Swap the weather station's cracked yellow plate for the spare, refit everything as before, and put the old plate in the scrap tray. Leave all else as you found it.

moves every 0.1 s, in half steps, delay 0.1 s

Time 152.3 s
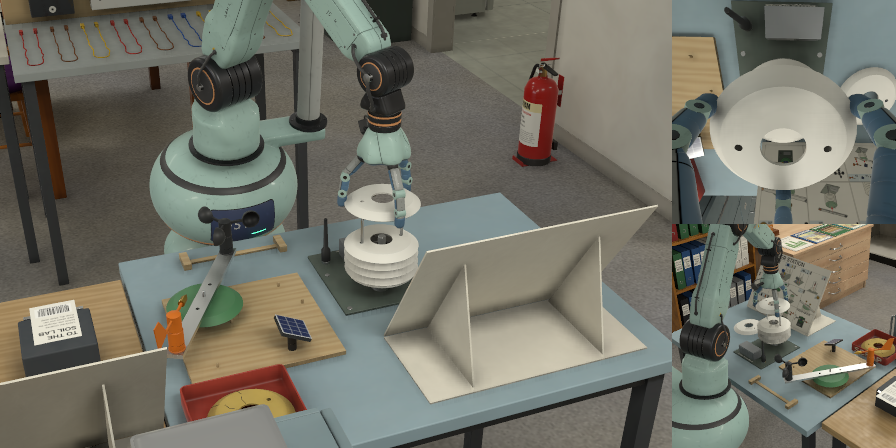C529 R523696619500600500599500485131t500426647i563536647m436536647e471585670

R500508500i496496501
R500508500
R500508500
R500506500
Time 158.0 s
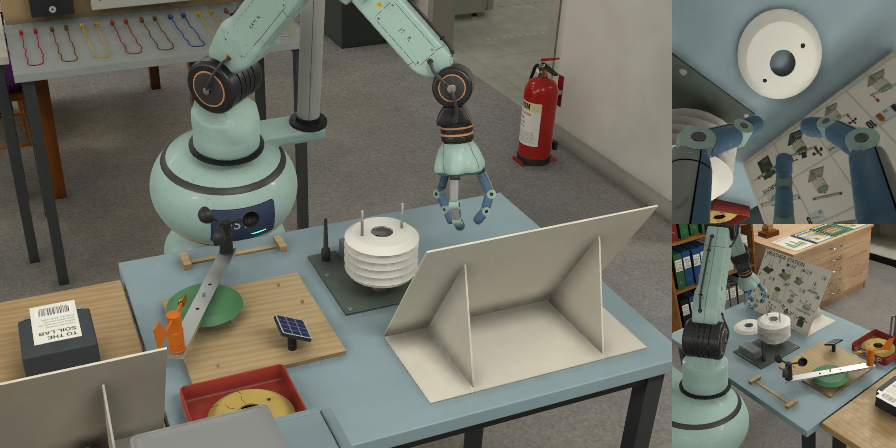C529 R562709625510596475561474425042t500468646i524514646m476514646e492595670

R534534501495524489500i502501501
R532532501495520489500t500501501
R526530503495516491500
R521530502496516493500
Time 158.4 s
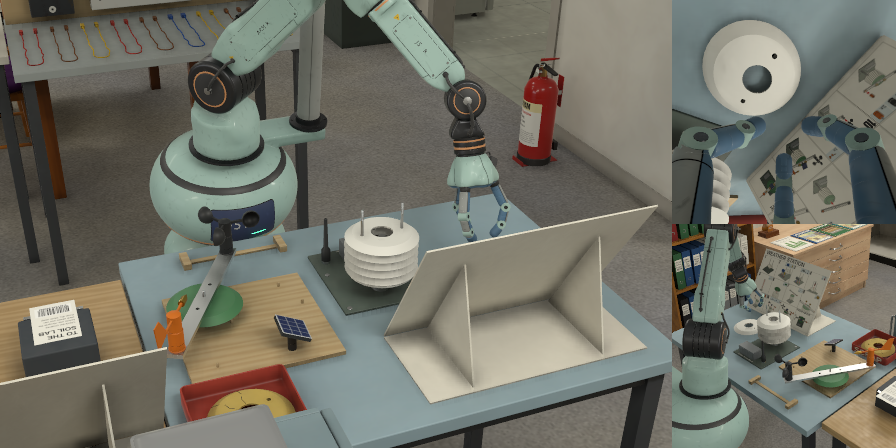C529 R569716626512594469545467417042t500471647i525514647m475514647e499600670

R515526502496512493500
R511524501498508494500
R504522501499506496500
R502518501499504498500
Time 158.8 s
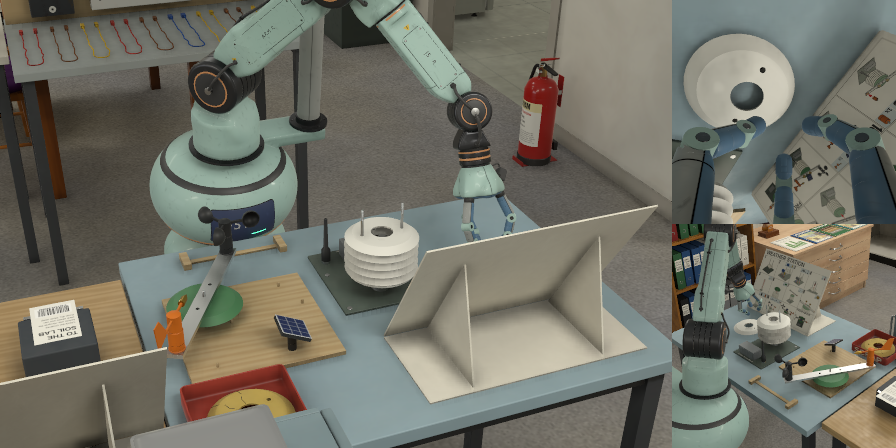C529 R572722626513593466536463414042t500471647i525514647m475514647e503604670

R502512501499502498500
R500508500
hold
hold
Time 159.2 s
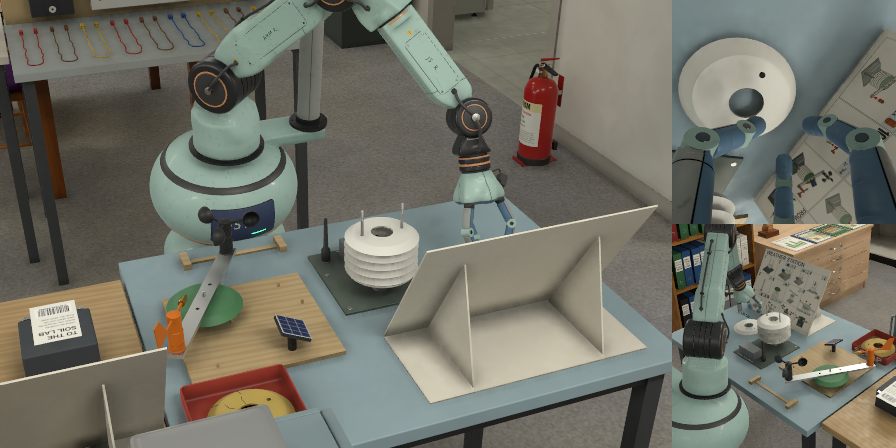C529 R572724626514593465534463414042t500471647i525514647m475514647e504606669

hold
R499512498
R498524499500502500500
R497538497
R496546495500502500500
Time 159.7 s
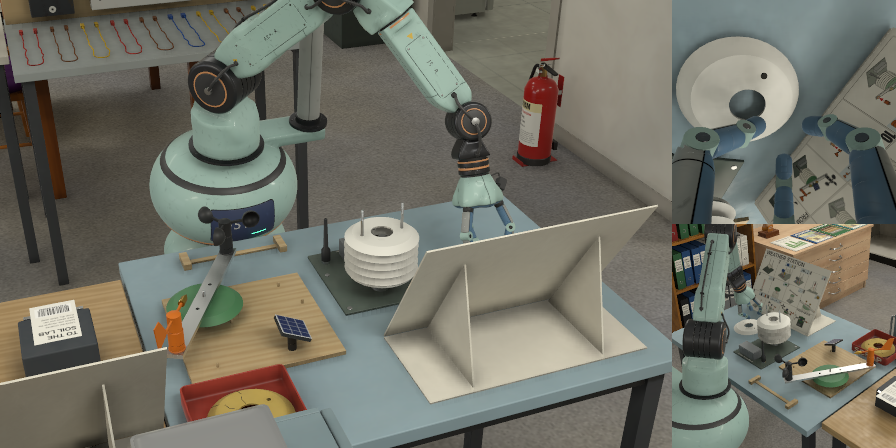C529 R572727626514593465534463414042t500471647i525514647m475514647e505607669

R500542492
R503530489
R503522489
R502516491
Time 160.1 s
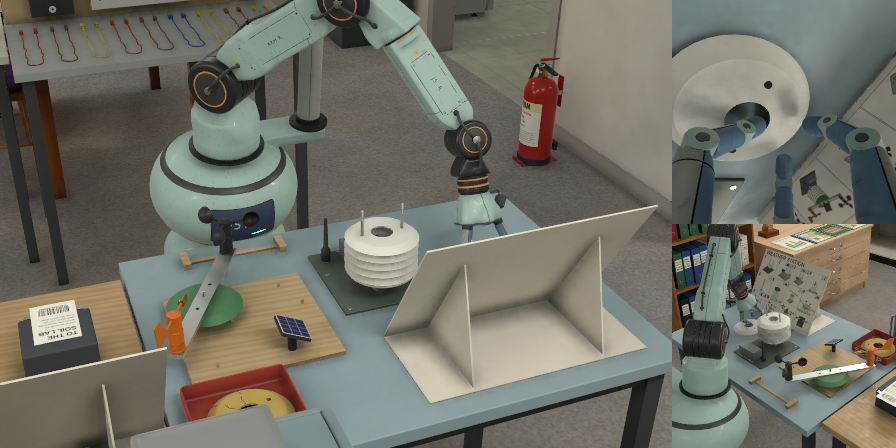C529 R572735624513593465533463413042t500471647i525514647m475514647e509613666

R501508496
hold
hold
R502502499t500506500i495497500m505497500
R502504499
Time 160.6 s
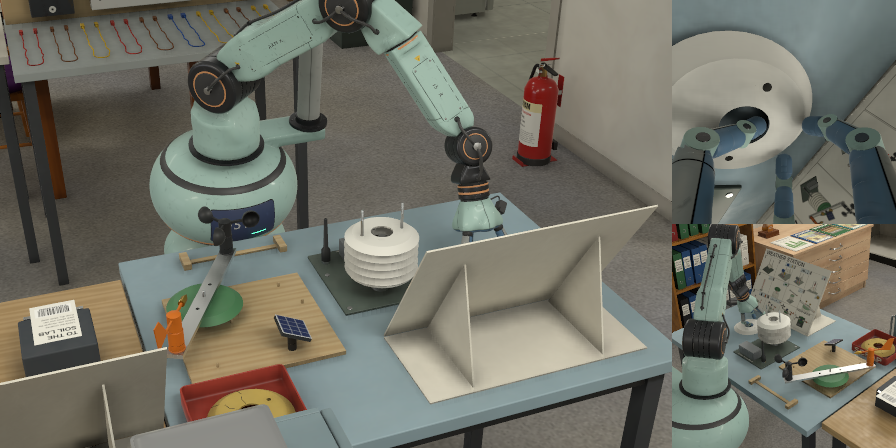C529 R572738623513593465533463413042t500471647i525514647m475514647e510614665

R500504500t500506500i495497500m505497500
R500506500t500502499i497498499m503498499
Rt500504497i493495496m507495496
Rt500504497i493495496m507495496
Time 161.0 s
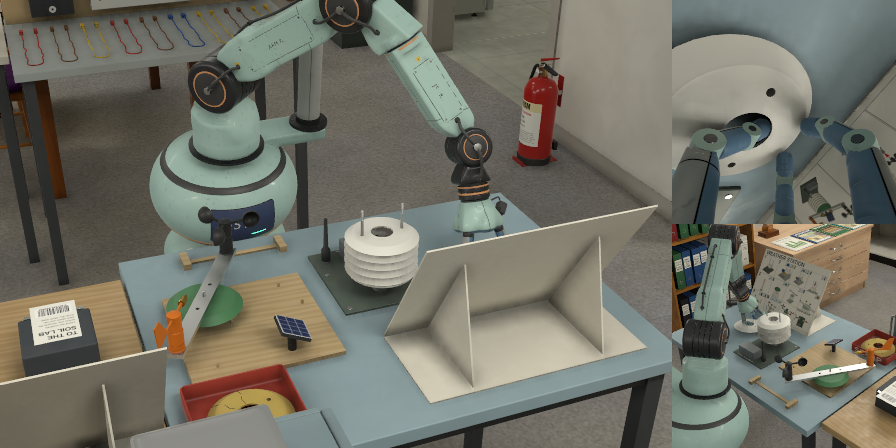C529 R573738623514593465533462413034t500477647i522514648m478514648e510615665

Rt500504498
R498500501
R498496501
R500488500
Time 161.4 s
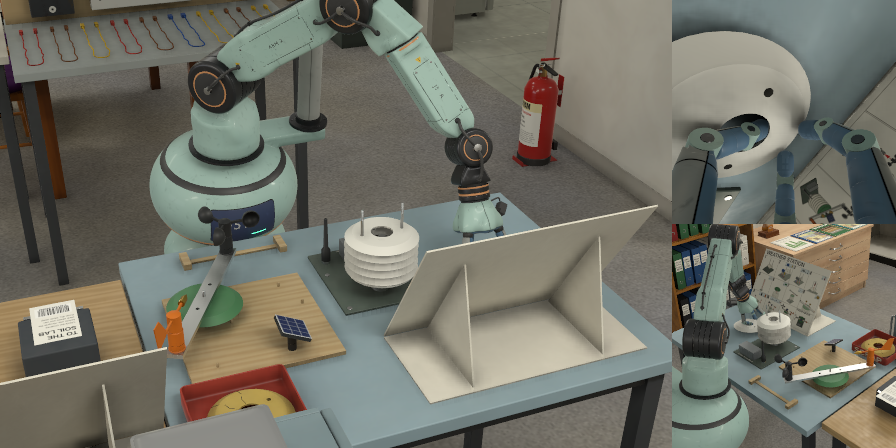C529 R572738623514593465533462413031t500476646i520513646m480513646e510615665

R500474500
R499458498i499498500
R495438495498500501500
R488420489496500499500
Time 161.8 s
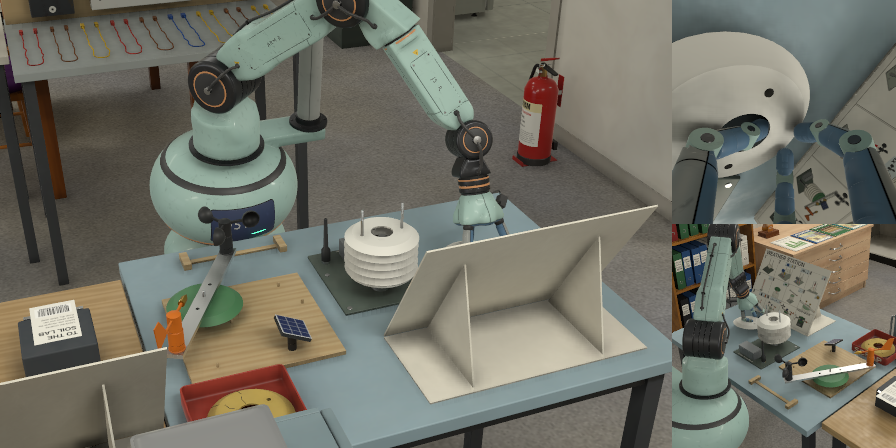C529 R572733623513593465533462413025t500476646i516510644m484510644e508612666

R479406483495500497500
R471400477493500498500
R462402475494500500500
R454404478494500500500
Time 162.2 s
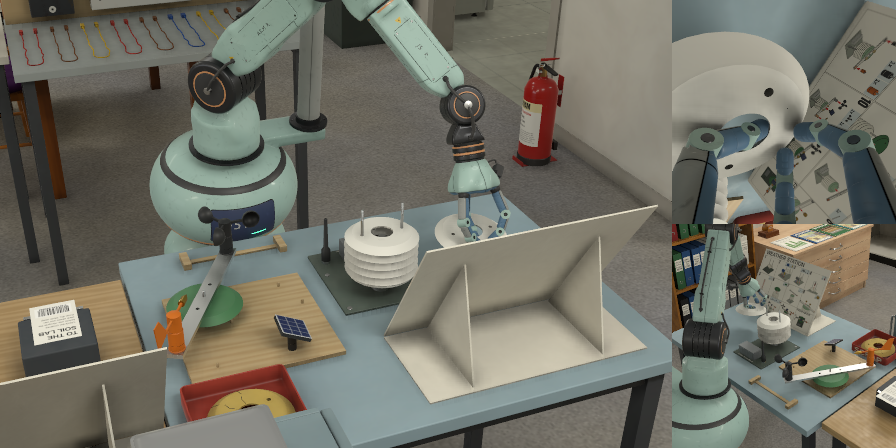C529 R568713619515591461533458415025t500476646i516510644m484510644e497600669

R445412480493500498500
R434416481493500498500
R422426483496500499500
R413440485496502499500
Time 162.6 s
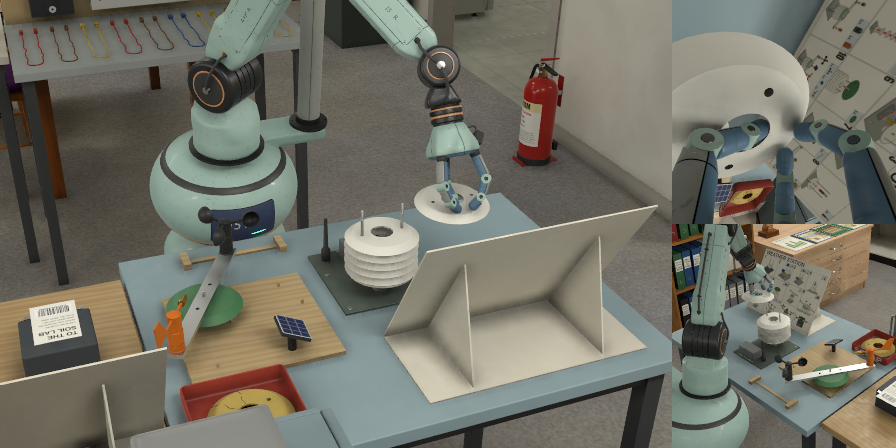C529 R556693614517588457532453418025t500476646i516510644m484510644e482588674

R404460490493502498500
R402480492494500500500
R411504494494500500500
R432526496
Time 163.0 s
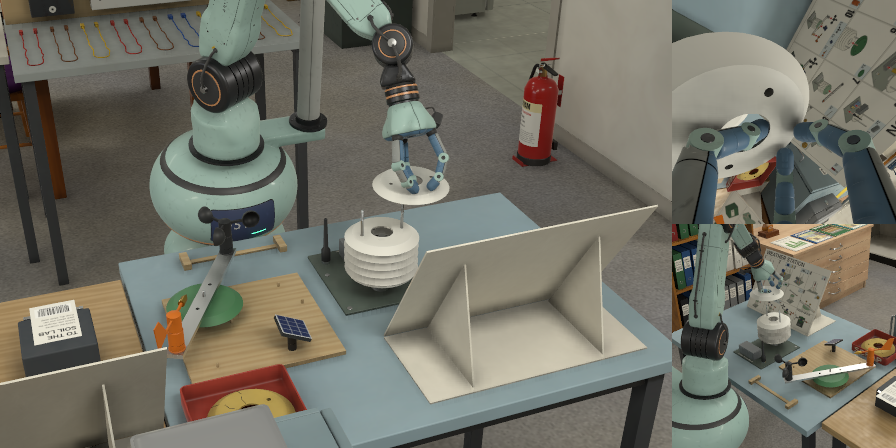C529 R536684611519586453531449420025t500476646i516510644m484510644e465580681

R462532498498500501500
R485526500
R498514501
hold
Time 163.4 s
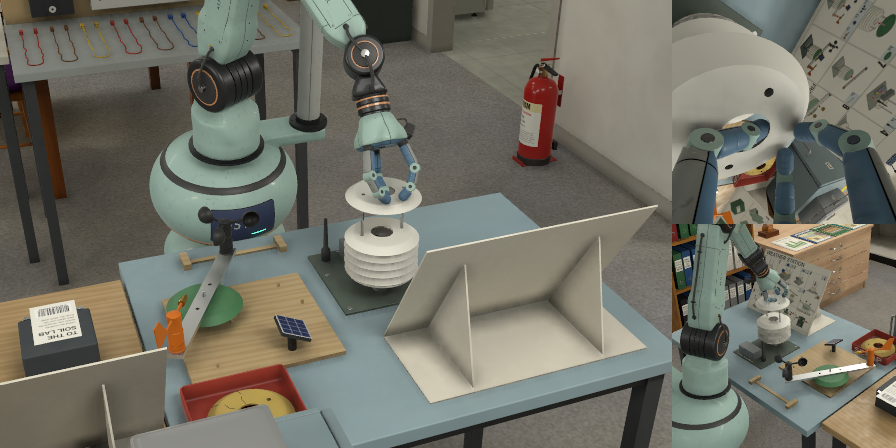C529 R526689611519585451531447421025t500476646i516510644m484510644e462579681

hold
hold
R500502500
R500506500499502498500
R498510501499502496500
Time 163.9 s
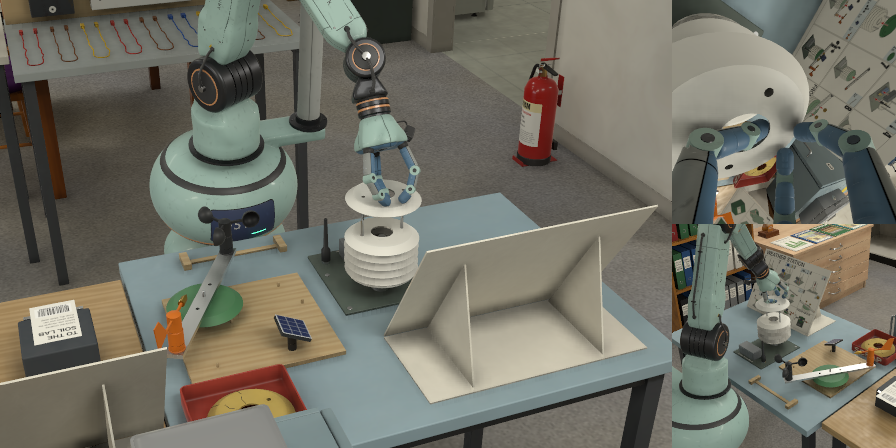C529 R526690611519585451531447421025t500476646i516510644m484510644e462579681

R498510501499502496500
R500510500
R500510500499500498500
R500510500
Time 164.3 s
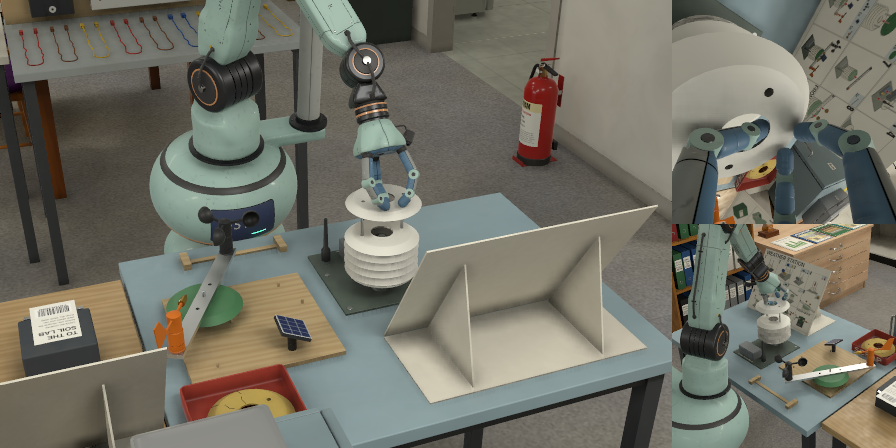C529 R526692611520584450529446421025t500476646i516510644m484510644e463579680

R500508500
R500508500
R500508500
R500506500
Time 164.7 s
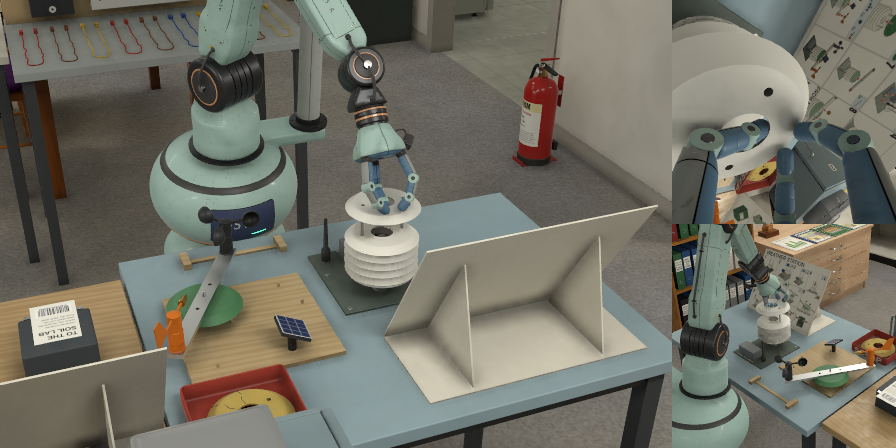C529 R526694611521584450529446421025t500476646i516510644m484510644e464580679

hold
hold
hold
R500512500
R500526500
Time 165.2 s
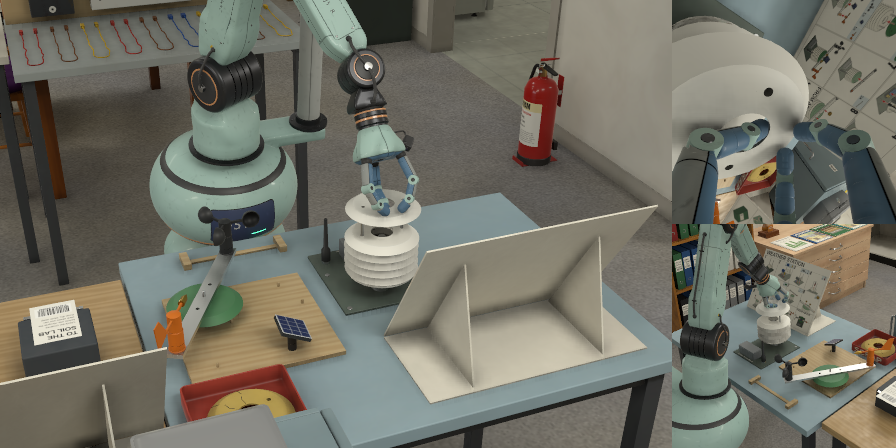C529 R526695611521584450528446421025t500476646i516510644m484510644e464580679

R500534500
R500536500
R500534500
R501528502
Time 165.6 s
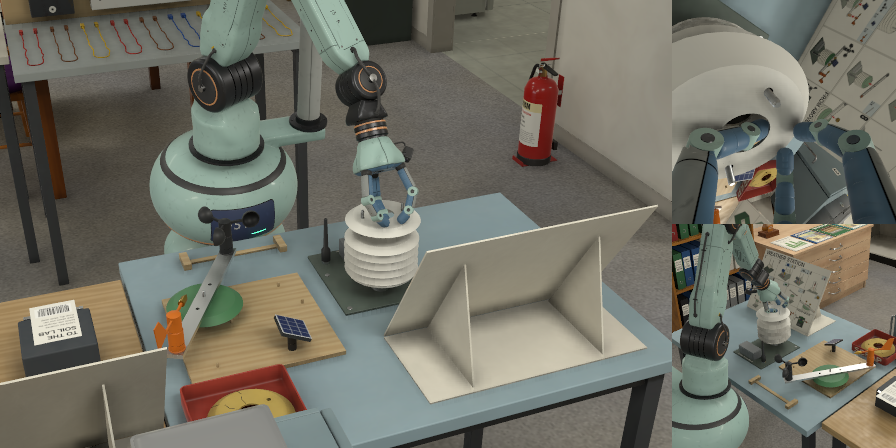C529 R526701611521584450528446421025t500476646i516510644m485510644e468582676

R501516502
hold
hold
Ri499499500
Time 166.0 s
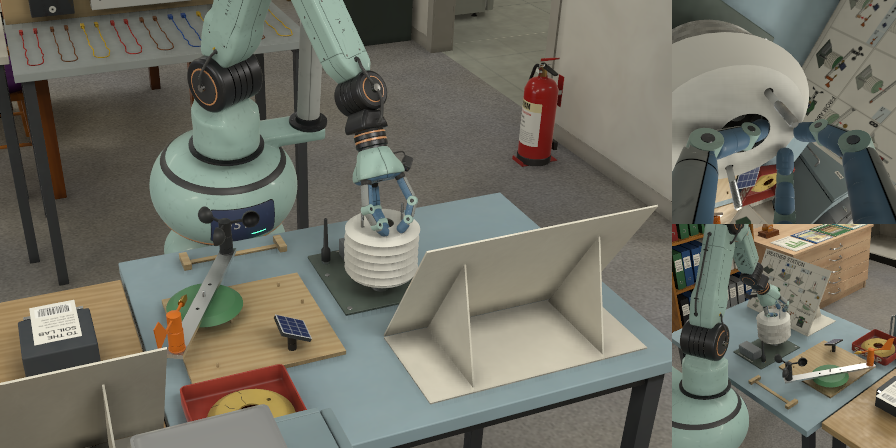C529 R526705611521584450528446421025t500477646i516510644m485510644e470583674

Rt500502499i502500500m498500501
Rt500498500i506503501m494502502
Rt500495501i509504502m491504503
R500502500t500494501i509504503m490504503
R500502500t500494501i507503502m491504502
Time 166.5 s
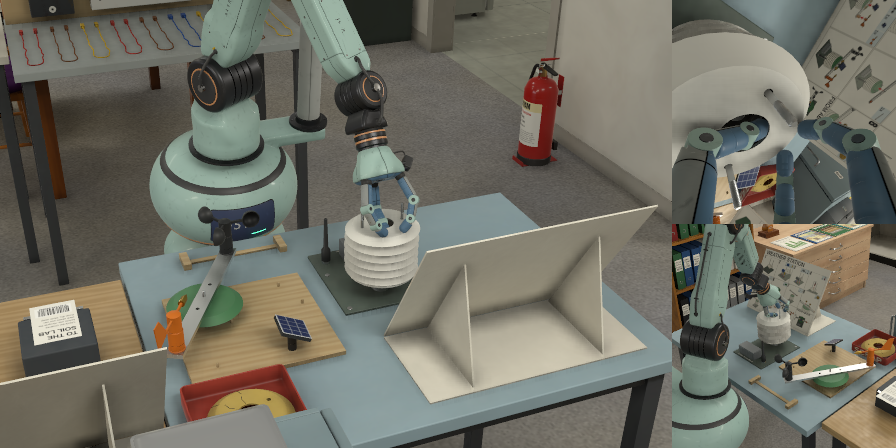C529 R526705611521584450529446421034t500475646i522513646m479513646e470583674

Rt500493501i502501501m496502501
Rt500493501m499500500
R499502502t500492502
R496498509t500492502m501499500
R494490516
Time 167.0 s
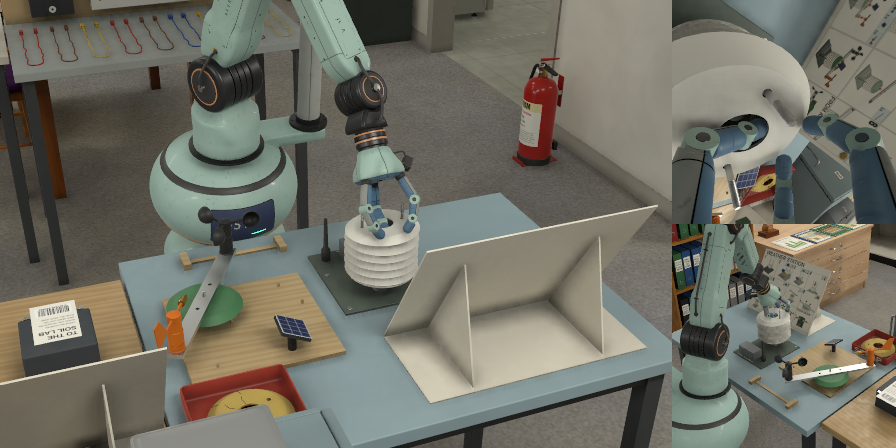C529 R526705611521584450528446421041t500474645i526514647m474515647e470583674

R493476519t500493502m501500500
R493464519
R496462514t500501500
R498468507t500505499
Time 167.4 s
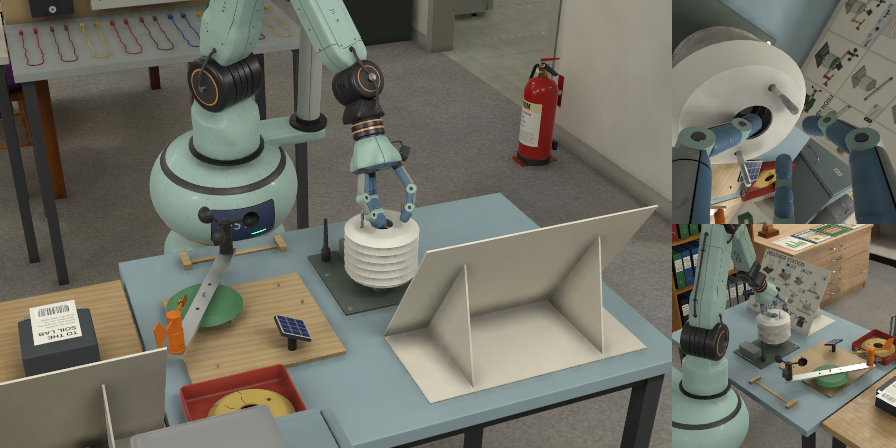C529 R524700614521584450528446421046t500466648i525514647m475515647e466581678

R499482502
hold
hold
hold
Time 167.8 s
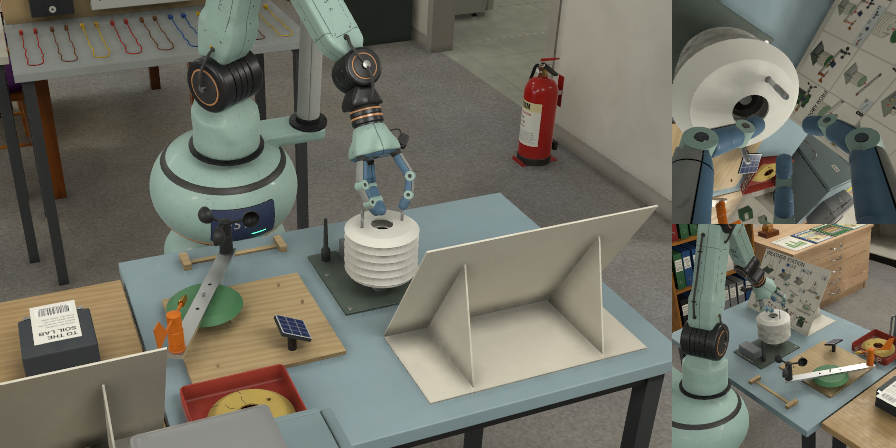C529 R524696615521584450528446421043t500470647i525514647m475515647e463579681

R502486499t500489500i510506500m490506500
R498470499501498502500t500477500i520512500m480512500
R485456498501486510500t500467500i529517500m471517500
R467452495502472520500t500464499i533519499m467519499
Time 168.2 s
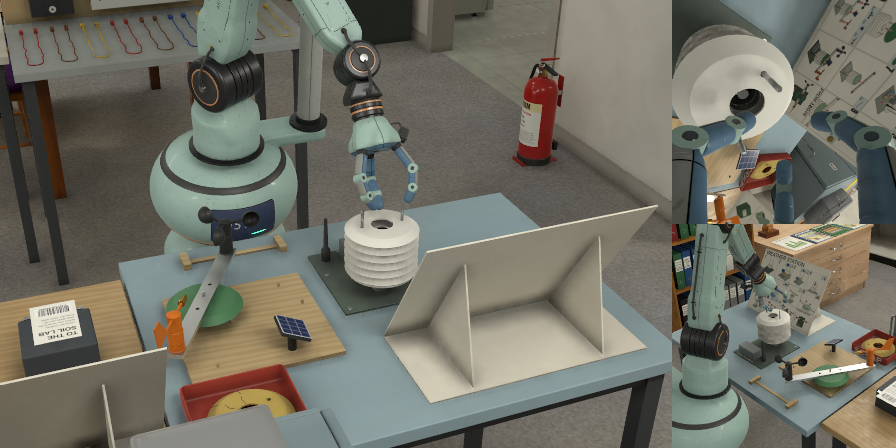C529 R523691615521584451531447421071t500455647i537521648m463522647e461578683

R443462489503460526500t500471500i529517499m471516499
R420480481502454530500
R407496474502452529500t500491499
R402508470504450528500
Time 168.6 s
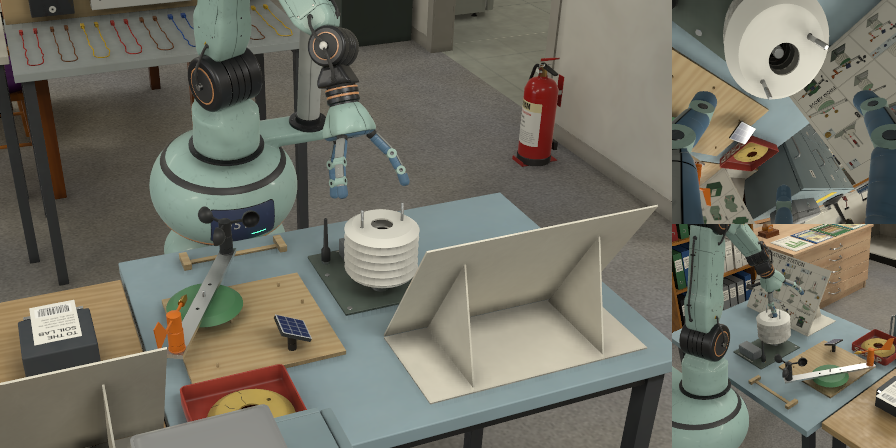C529 R509685612518589458563457435142t500421647i570541647m430540647e452576688

R396518463506448529500
R390528458506448529500t500499500
R390538456506446527500
R390546456506442527500
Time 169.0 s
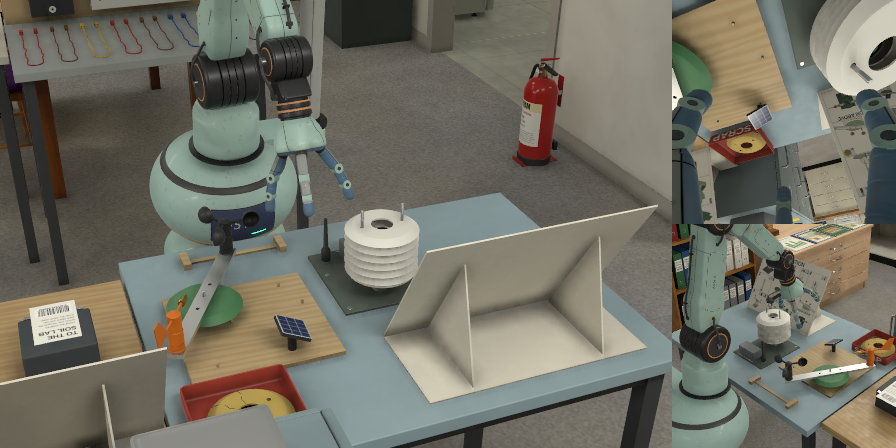C529 R486690604514594468590474464142t500418646i571541647m429541647e451576688

R392552456508440527500
R395558459509440524500
R397566467509436524500
R402570476511430524500
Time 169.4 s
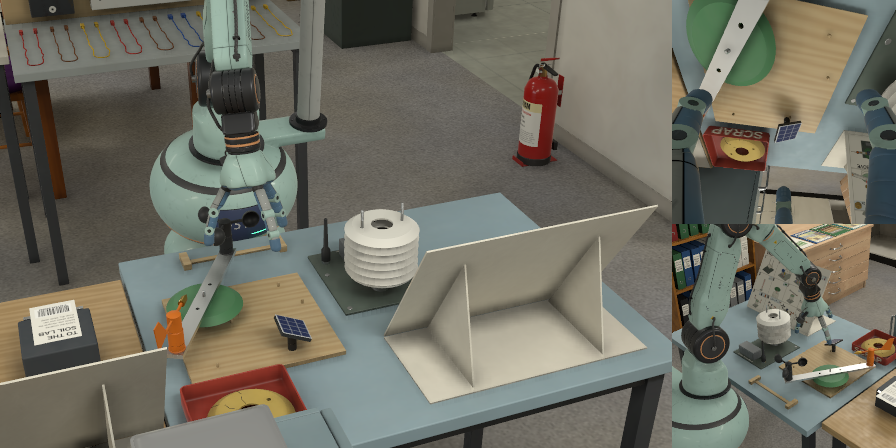C529 R463701595510597479599491507142t500418647i571541647m429541647e451579674

R413570487512428521500
R428572502514426519500
R444570514515428517500
R466564518514438513500
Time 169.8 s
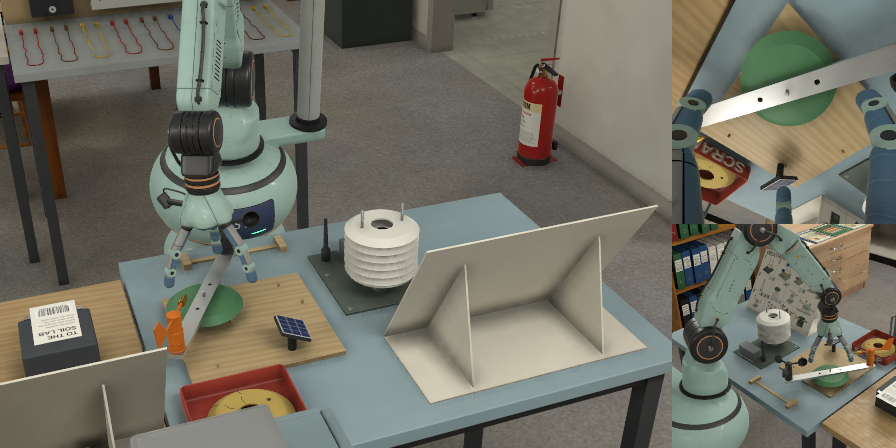C529 R446716594504600493581500558142t500418647i571541647m429541647e448587657

R482556516511452509500
R494544508505476505500
R499532504
R501516502
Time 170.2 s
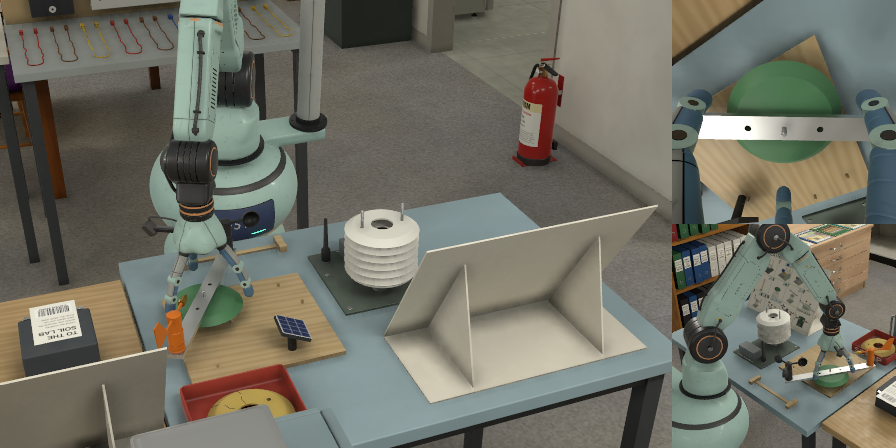C529 R442727597500600501562499579142t500418647i571541647m429541647e446594648

R500504500498500501500
hold
hold
R500516500
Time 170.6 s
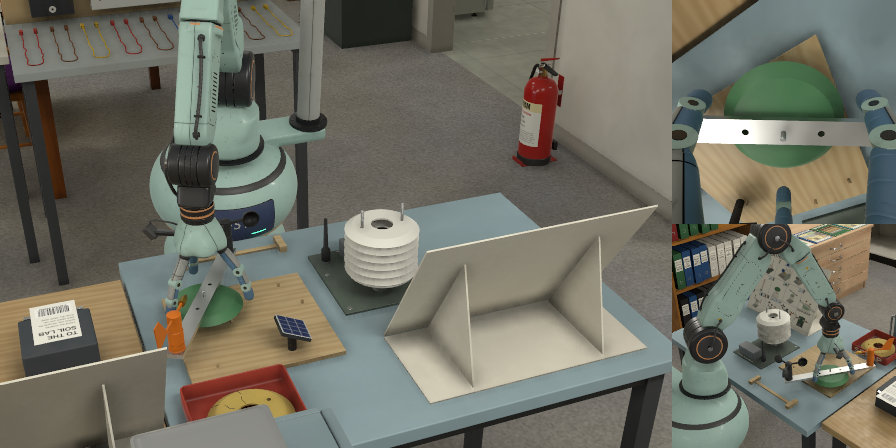C529 R442729597500600500562500579142t500418647i571541647m429541647e446594647

R500532500
R499538498500502500500
R500534500
R500520500
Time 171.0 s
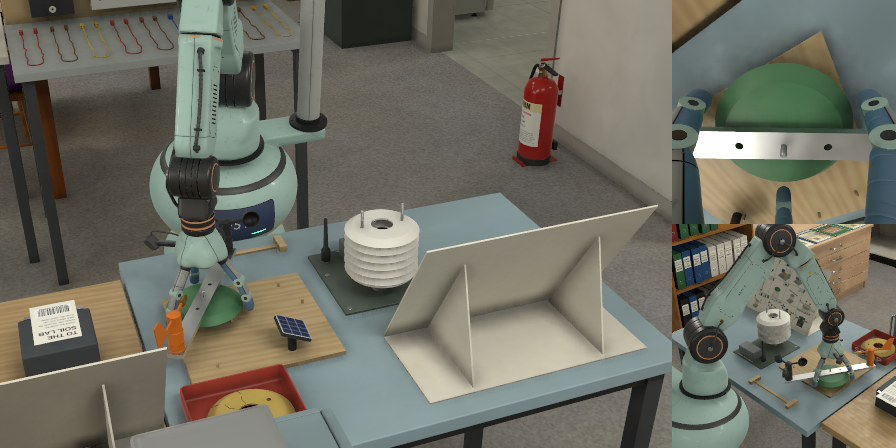C529 R442735597500600500562500578142t500418647i571541647m429541647e446598643

hold
hold
Rt500506500i495497500m505497500
Rt500512500i489494500m511494500
Rt500511500
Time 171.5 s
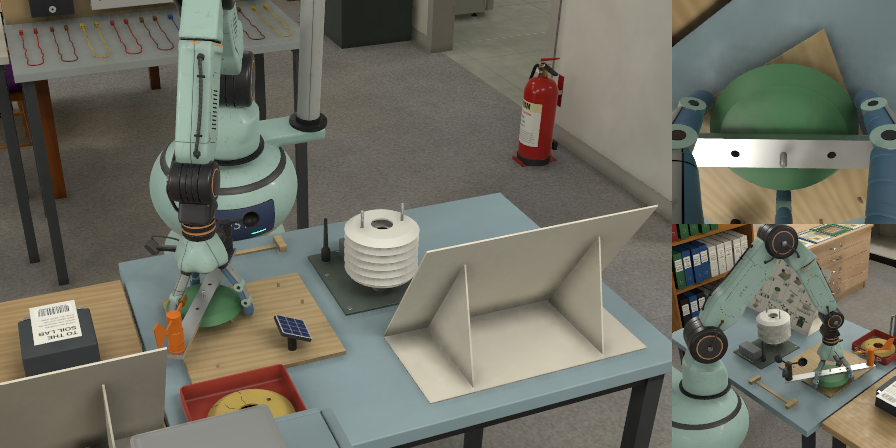C529 R442737597500600500562500578141t500421647i568540647m432539647e446599641

Rt500509499i492495499m510495499
Rt500501502i496497502m504498502
Rt500510504i483490504m517490504
Rt500520504i471483504m529483503
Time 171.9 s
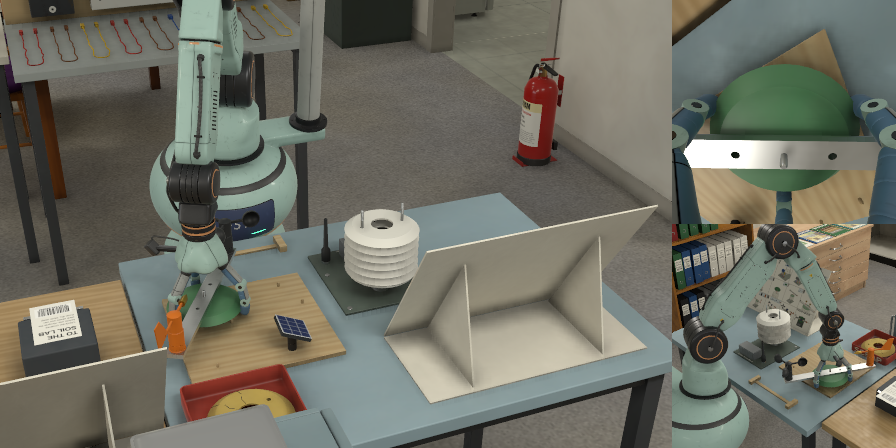C529 R442737597500600500562500578131t500426647i564537646m437536646e446599641

Rt500524503i467481503m532481502
R500498500i468482502m531482501
R500486500
R502470501
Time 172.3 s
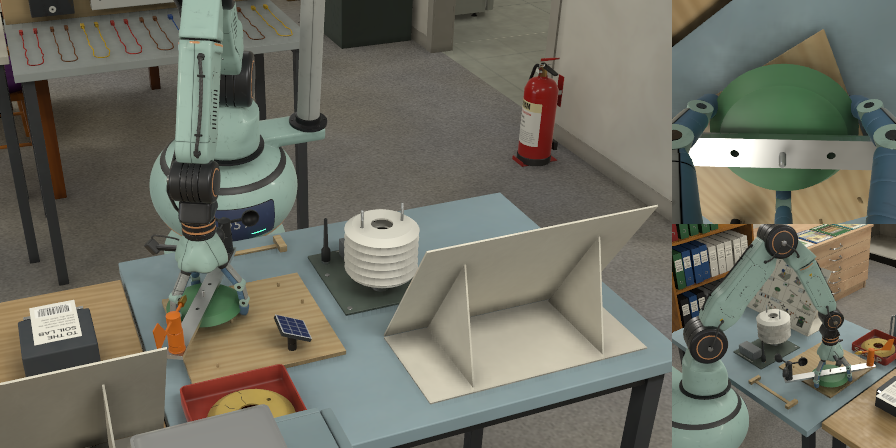C529 R442736597500600500562500578128t500426648i562536647m439535647e446599641

R514450504500506500500i469481502
R530436510502512499500
R551432517502516499500
R569436522500518500500
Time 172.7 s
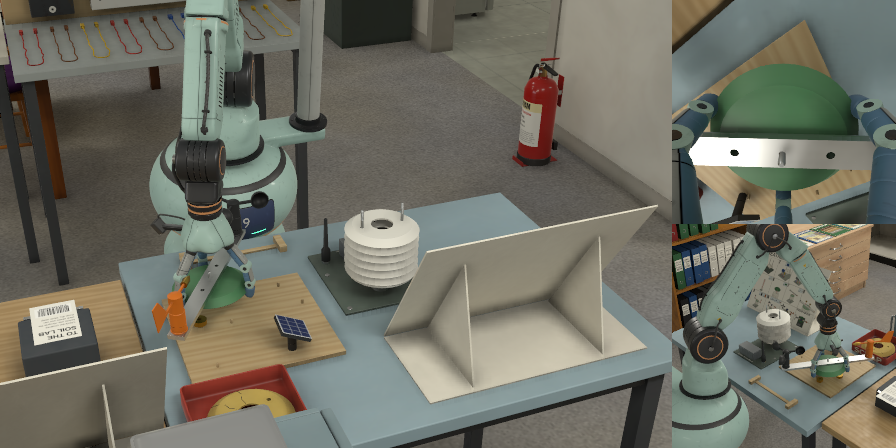C529 R446725598500600500567500574128t500426648i562535647m439534647e448593648

R578440526500518500500
R582440525502520499500
R582444525501520498500
R584446526501520498500
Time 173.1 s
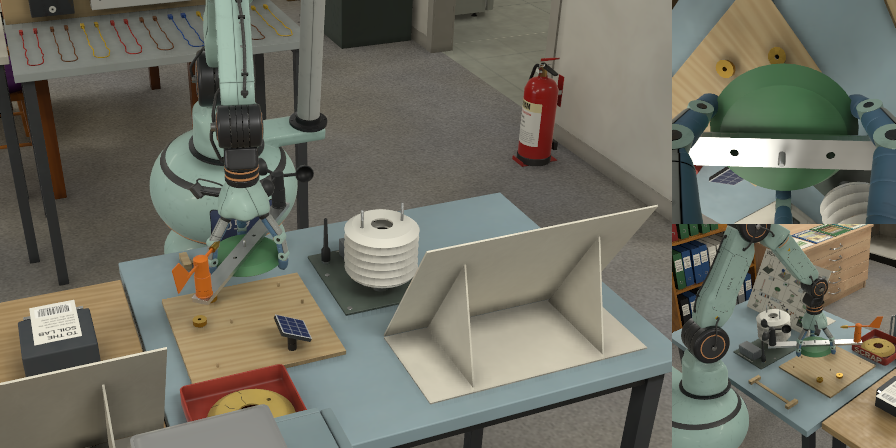C529 R463712604500600500577500564128t500426648i562535647m439534647e453586660

R584446526501522498500
R584444524501526498500
R585444522502528499500
R583446520502530499500
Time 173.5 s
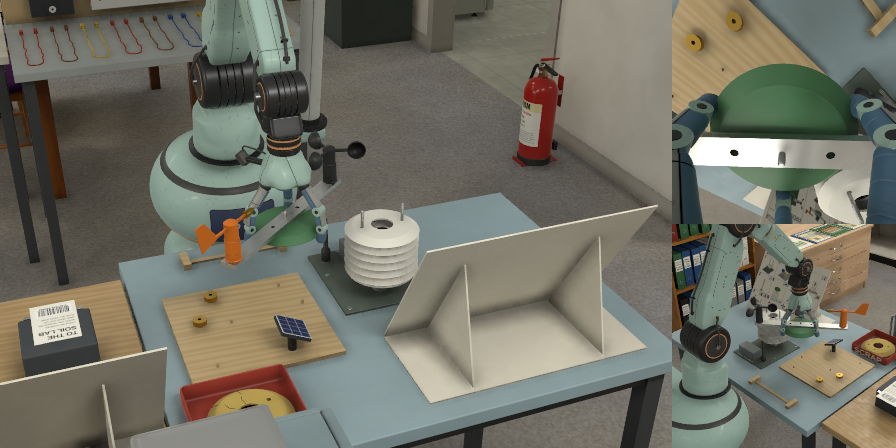C529 R481701610500600500588500548128t500426648i562535647m439534647e457581670

R585446520499536498500
R585450520499540498500
R588458519501542498500
R588470517501540498500
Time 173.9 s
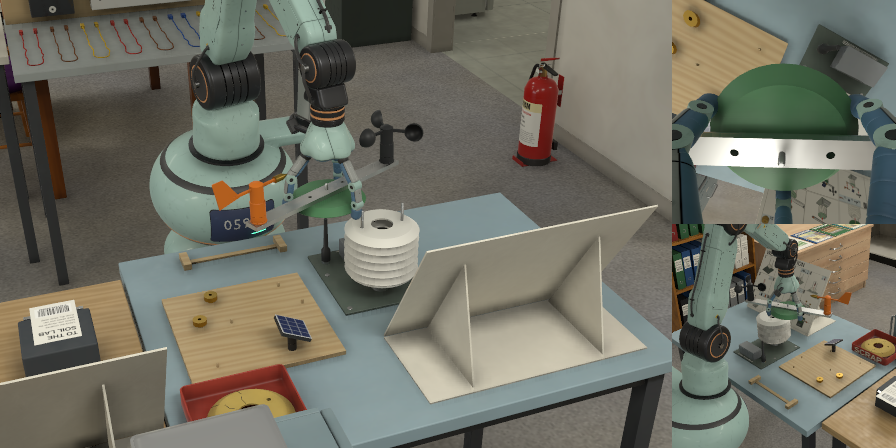C529 R500690614499600499598501522128t500426648i562535647m439534647e459580675

R590488518501538498500i470481502m530482501
R586504519501536498500
R567522516501530498500
R544532510501524498500
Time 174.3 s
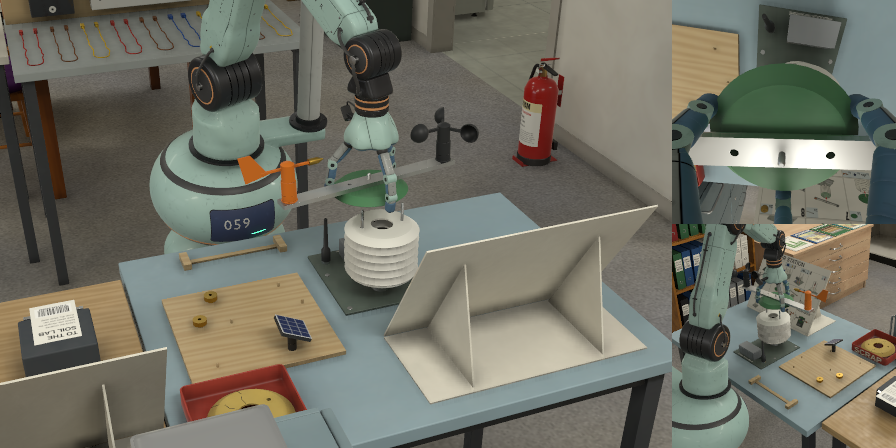C529 R519689618500600500600500494128t500426648i562535647m439534647e465582673

R520530505
R506522500499504498500
hold
hold
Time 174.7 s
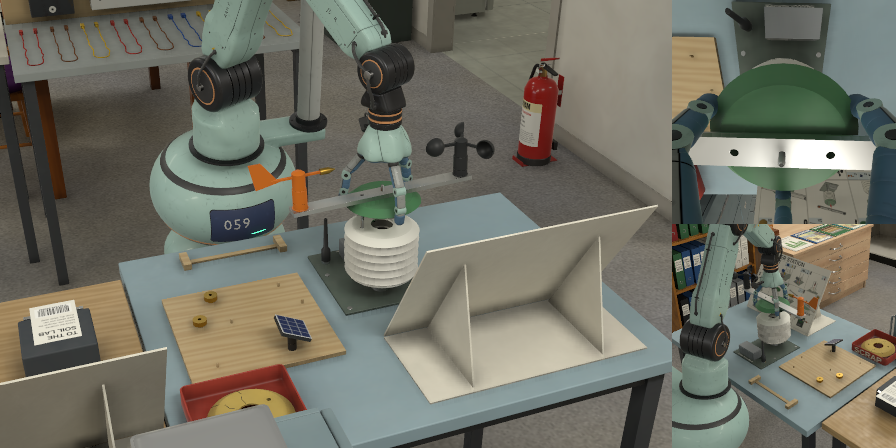C529 R523695619500600500599500485128t500426648i562535647m439534647e470585670

R498498501
hold
Rm530481501
R500502500499500504500
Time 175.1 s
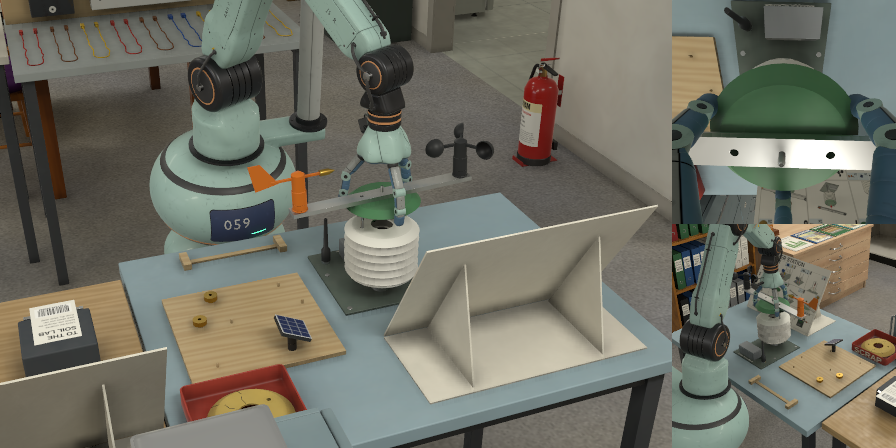C529 R523695619500600500599500485128t500426648i562535647m439534647e470585670

R499506498500502508500
R501506498
R502506499501500502500
R501506502
